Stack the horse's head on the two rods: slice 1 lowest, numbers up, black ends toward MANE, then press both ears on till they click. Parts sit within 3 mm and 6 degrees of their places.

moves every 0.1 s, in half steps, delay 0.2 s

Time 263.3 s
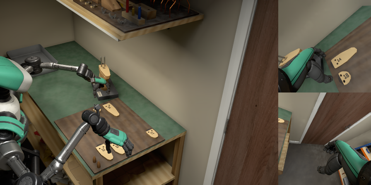C534 R488742501501600500600499505061t515509624i521585626m504585625r488586622l472588609e413739448 L455786668502600500416501446074t515498624i523410625m506409626r490460566l478461559e349743683

L521534503501496499500
L510522504
L503512500
hold
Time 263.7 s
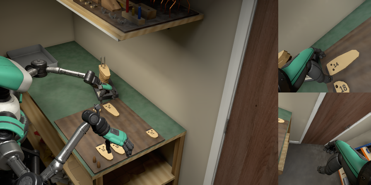C534 R488742501501600500600499505061t515509624i521585626m504585625r488586622l472588609e413739448 L462796669501600500418501443074t515498624i523410625m506409626r490460566l478461559e358747680

hold
L499498501
hold
hold
hold
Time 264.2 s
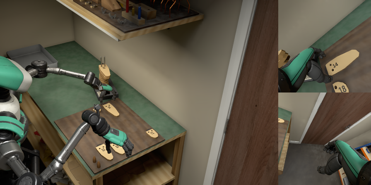C534 R488742501501600500600499505061t515509624i521585626m504585625r488586622l472588609e413739448 L462797669502600500418502443074t515498624i523410625m506409626r490460566l478461559e358747680

L497512497501498501500t500495500i500505500m500505500
L494524497
L494530497t500495500i501505500m500505500
L496528499t500495500i501505500m500505500
L499526499i500505500m500505500
